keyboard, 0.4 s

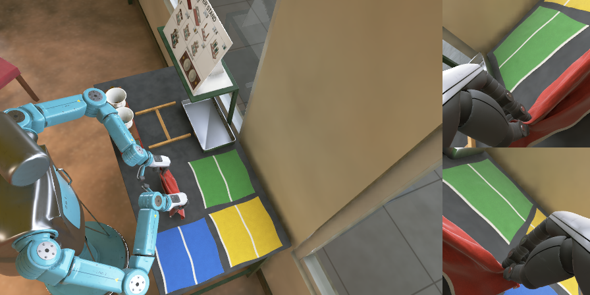R -37 1392 510, 1 100 1, 92 -1 39, 0, tips 13 43 124, 21 51 125, 4 54 124. L -117 1413 677, 0 100 0, -92 0 -40, 0, tips 12 -38 123, 22 -47 125, 4 -53 123. Base. Camera 1500, 9 86 50, 99 -10 0

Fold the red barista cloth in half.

R> a10 f15 s3 L> a13 f17 s5
